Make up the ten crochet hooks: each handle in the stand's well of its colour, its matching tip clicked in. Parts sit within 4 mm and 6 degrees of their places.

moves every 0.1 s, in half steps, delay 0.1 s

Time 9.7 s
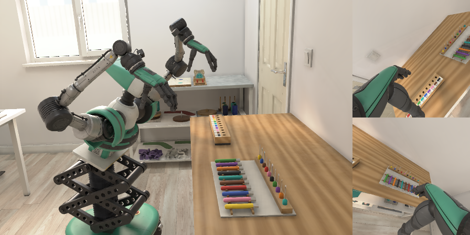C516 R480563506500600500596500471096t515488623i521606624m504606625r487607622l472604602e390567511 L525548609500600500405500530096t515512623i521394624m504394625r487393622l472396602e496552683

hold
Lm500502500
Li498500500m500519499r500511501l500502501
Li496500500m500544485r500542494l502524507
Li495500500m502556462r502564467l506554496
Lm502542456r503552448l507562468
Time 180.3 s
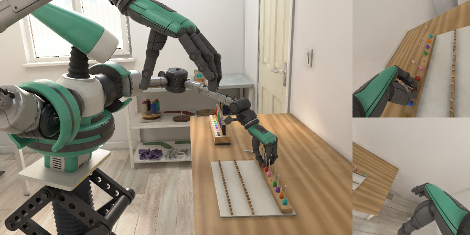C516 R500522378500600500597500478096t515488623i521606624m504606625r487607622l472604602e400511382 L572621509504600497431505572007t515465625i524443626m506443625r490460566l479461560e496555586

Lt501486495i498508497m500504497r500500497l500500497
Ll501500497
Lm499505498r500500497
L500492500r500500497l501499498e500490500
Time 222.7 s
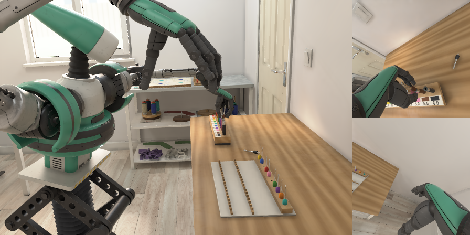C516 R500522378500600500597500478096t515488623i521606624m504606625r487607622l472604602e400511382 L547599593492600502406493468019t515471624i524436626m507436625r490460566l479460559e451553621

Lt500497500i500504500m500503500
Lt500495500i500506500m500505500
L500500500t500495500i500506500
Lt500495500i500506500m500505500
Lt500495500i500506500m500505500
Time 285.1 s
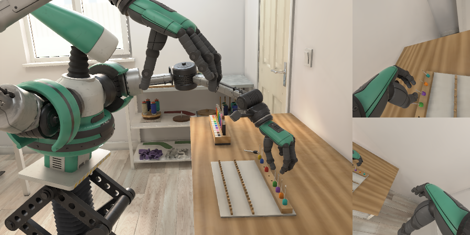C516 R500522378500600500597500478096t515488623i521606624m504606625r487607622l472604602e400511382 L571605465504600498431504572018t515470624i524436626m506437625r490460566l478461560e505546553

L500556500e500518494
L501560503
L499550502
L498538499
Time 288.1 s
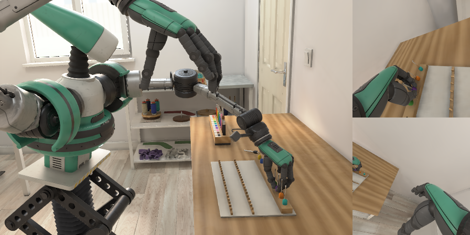C516 R500522378500600500597500478096t515488623i521606624m504606625r487607622l472604602e400511382 L571620465504600498431504572004t515463624i524444626m506444625r490460562l479460556e506553552

L500436500i498507497l500500498
L499416502r500499497l500500498e498460510
L497410512500498500500t501486495m499507497l500499498e498456516
L493416529500496500500i498508497r500499498e493456534
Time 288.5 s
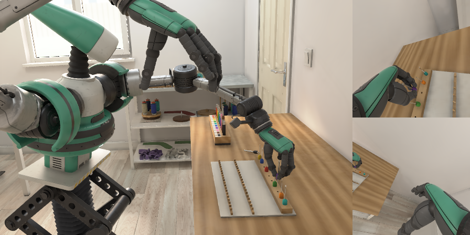C516 R500522378500600500597500478096t515488623i521606624m504606625r487607622l472604602e400511382 L571607466504600498431504572004t515463624i524444625m507444625r490459558l479460553e505547553

L491428555500492500500
L487438581500486500500t502485495r500499499l500499499
L484454599500482500500t502484494i498509497m500508496r500499499
L482464605499480502500e468476591
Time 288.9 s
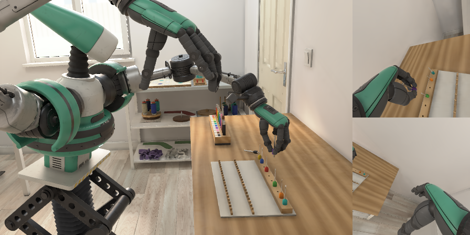C516 R500522378500600500597499478096t515488623i521606624m504606625r487607622l472604602e400511382 L569593474505600498428505569004t515463624i524444625m506444625r490458557l478459551e503539565

L482472609499478502500e462482590
L482478611500476500500e456490590
L482482611500476500500e456500584
L482480611500474500500e451502575
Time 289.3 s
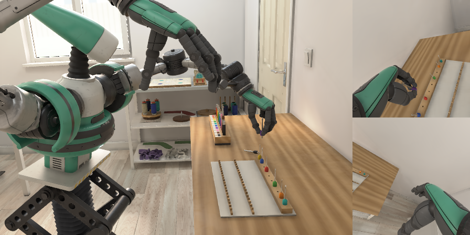C516 R500522378500600500597500478096t515488623i521606624m504606625r487607622l472604602e400512382 L565585499505600498417506555003t516463624i524445626m507444625r490457556l478458551e495536584

L481484613500472500500e445504573
L481484613500472500500
L483484612502472501500
L483484614502470501500
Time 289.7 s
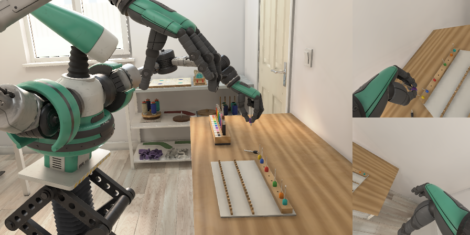C516 R500522378500600500597500478096t515488623i521606624m504606625r487607622l472604602e400511382 L562582519507600498409507540003t516463624i525445626m507444625r490457556l478458551e483537600

L483484614500470500500
L481482613500470500500
L483482612500472500500
L483484612500472500500
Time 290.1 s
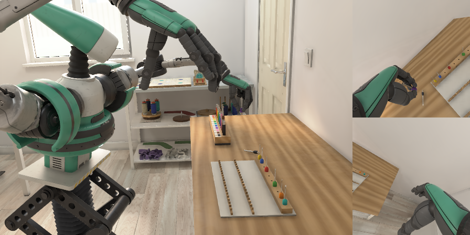C516 R500522378500600500597500478096t515488623i521606624m504606625r487607622l472604602e400511382 L558578543507600499402507520003t516463624i525445626m507444625r490457556l478458551e471542612

L483488614500472500500
L481490613500472500500
L481492613500474500500
L482496611502474501500
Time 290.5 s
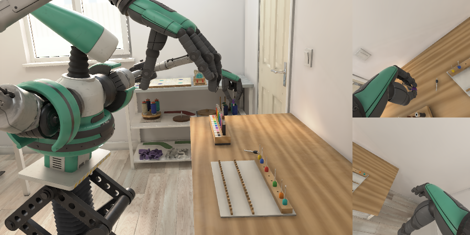C516 R500522378500600500597500478096t515488623i521606624m504606625r487607622l472604602e400511382 L554575567508600499400508500003t516463624i525445626m507444625r490457556l478458551e458549618

L482500611502476501500e454530512
L482502611500478500500e457534506
L483508607500480500500
L485516597500482500500
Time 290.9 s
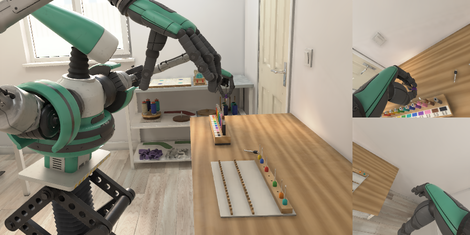C516 R500522378500600500597500478096t515488623i521606624m504606625r487607622l472604602e400512382 L550575591508600501402508481003t516463624i525445626m507444625r490457556l478458551e448555622

L487536575500486500500
L493550545500490500500
L496562520502492501500
L500566506e483516500
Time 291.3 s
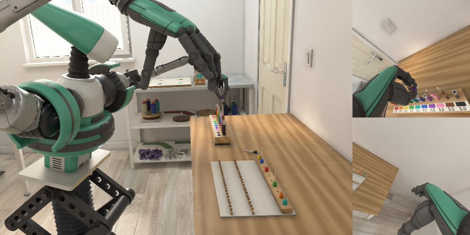C516 R500521378500600500597499478096t515488623i521606624m504606625r487607622l472604602e400511382 L547582610508600501405508469003t516463624i525445626m507444625r490457556l478458551e441559622

L500558500
L498540499
L498526499
L501514498
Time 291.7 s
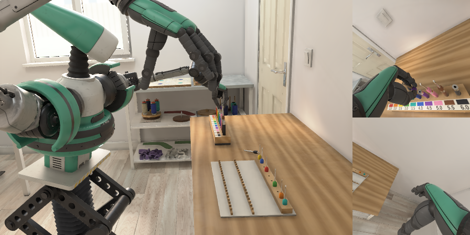C516 R500521378500600500597499478096t515488623i521606624m504606625r487607622l472604602e400511382 L546594611508600502406508467003t516463624i525445626m507444625r490457556l478458551e438562622

L501508498
hold
hold
hold
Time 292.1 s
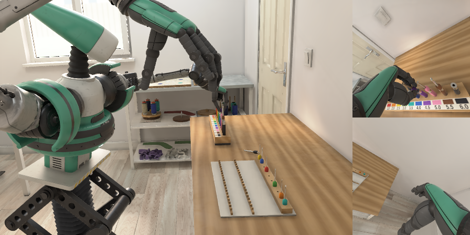C516 R500522378500600500597500478096t515488623i521606624m504606625r487607622l472604602e400511382 L547596610508600502406508467003t516463624i525445626m507444625r490457556l478458551e438562622

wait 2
L502500501499500502500
L503504499501502503500
L502506501501502503500
L503508503
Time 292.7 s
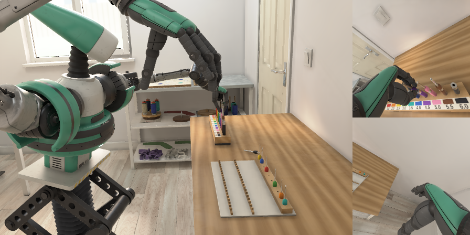C516 R500522378500600500597500478096t515488623i521606624m504606625r487607622l472604602e400511382 L547597610507600502405507468003t516463624i525445626m507444625r490457556l478458551e438561622

L501508503
L500510500
L498512499
L500512500
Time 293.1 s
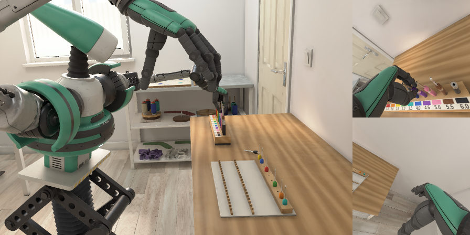C516 R499522378500600500597499478096t515488623i521606624m504606625r487607622l472604602e400511382 L547598610506600502405507468003t516463624i524445626m507444625r490457556l478458551e439561622

L500512500
hold
hold
hold
L499508502501500507500t503485495i497510496
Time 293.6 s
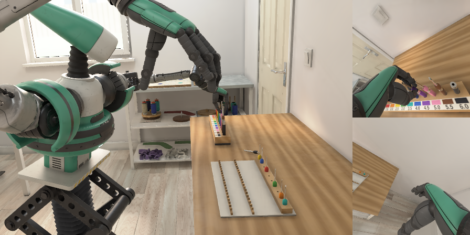C516 R499522378500600500597499478096t515488623i521606624m504606625r487607622l472604602e400511382 L547598610507600502405507468003t516463624i525445626m507444625r490457556l478458551e439561622

L499506504504500512500
L500504504496500511500
L500504506485500505500
L497504507485498494500
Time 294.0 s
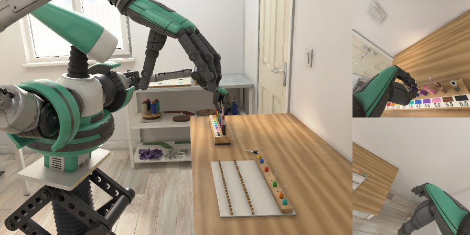C516 R499522378500600500597499478096t515488623i521606624m504606625r487607622l472604602e400511382 L547598611502600504405503469003t516463624i524445626m506444625r490457556l478458551e441560622

L492504503492498482500
L492506499504500480500
L493506495515500484500
L499506493520500497500
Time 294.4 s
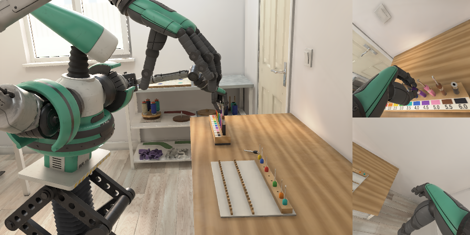C516 R499521378500600500597499478096t515488623i521606624m504606625r487607622l472604602e400511382 L546598611511599497406509468003t516463624i524445626m506444625r490457556l478458551e435562622

L503508493520498510500
L507508499509498516500
L506508502495500517500
L500508504488500508500t501484494m499507497e507506499
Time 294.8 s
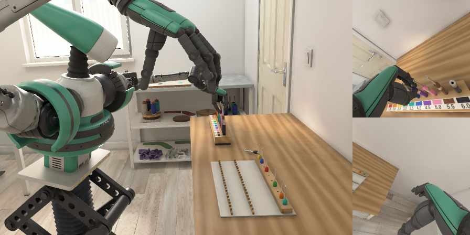C516 R499522378500600500597499478096t515488623i521606624m504606625r487607622l472604602e400511382 L547598610508599509406510468003t516463624i524445626m506444625r490457556l478458551e438560623

L498510506490500498500
hold
L497508503498500499500
hold
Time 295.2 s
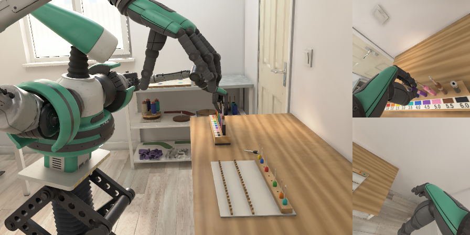C516 R499522378500600500597499478096t515488623i521606624m504606625r487607622l472604602e400511382 L547598611506600503405507468003t516463624i524445626m506444625r490457556l478458551e438561622

hold
L503510499503500508500
L503512499505500515500
L503512503496500511500
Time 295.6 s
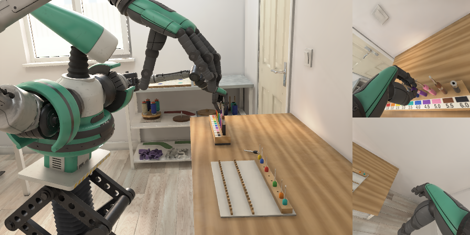C516 R499522378500600500597499478096t515488623i521606624m504606625r487607622l472604602e400511382 L547598611506600503405507468003t516463624i524445626m506444625r490457556l478458551e439561622

L501512507483500504500
L497510507482498491500
L491512505490498481500
L491512501506500481500
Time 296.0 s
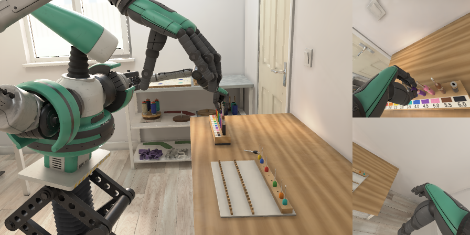C516 R500522378500600500597500478096t515488623i521606624m504606625r487607622l472604602e400511382 L547599611503600496405502468003t516463624i524445626m506444625r490457556l478458551e439561622

L493512495516500487500
L499512493520500499500
L504512495515498510500
L504510501503498514500
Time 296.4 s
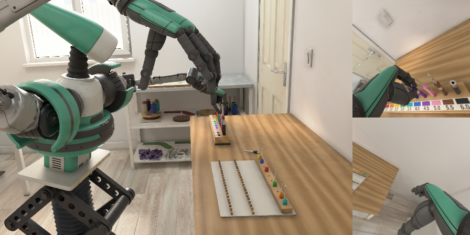C516 R499522378501600500597499478096t515488623i521606624m504606625r487607622l472604602e400511382 L546599610513599505406514469003t516462624i524445626m506444625r490457556l478458551e435562622

L502510505491500512500
L500510506
L499510504495500502500
hold
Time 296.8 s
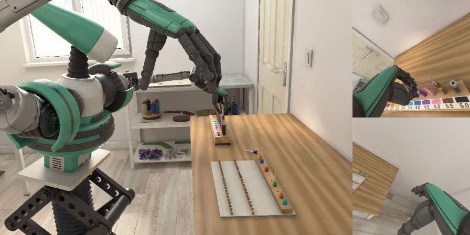C516 R499522378500600500597499478096t515488623i521606624m504606625r487607622l472604602e400511382 L547599611507600503405507468003t516463624i524445626m506444625r490457556l478458551e438561622

hold
L497506501501500492500t501489496i498508497m500505498
L493502501503500482500t500496499i499503499m500502499e464524499
L494502500502502484500t500501500i500499500m500499500
